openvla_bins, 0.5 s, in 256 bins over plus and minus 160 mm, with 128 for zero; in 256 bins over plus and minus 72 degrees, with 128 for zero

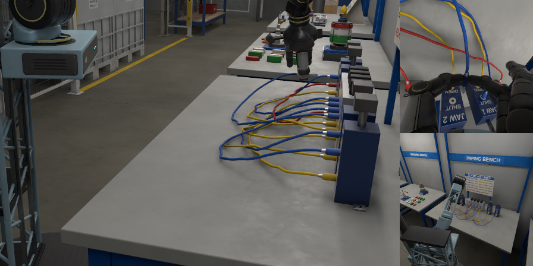R 322 -184 1586, 16 81 56, 6 -57 82, 6, tips 0 -17 157, 30 95 176, 0 13 159, -30 95 176. Base. Camera 1293, 4 -94 -33

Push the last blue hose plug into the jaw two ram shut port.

162 149 120 129 135 131 0 128 128 128 128 128 128 128 128 128 128 128 128 128 128 128
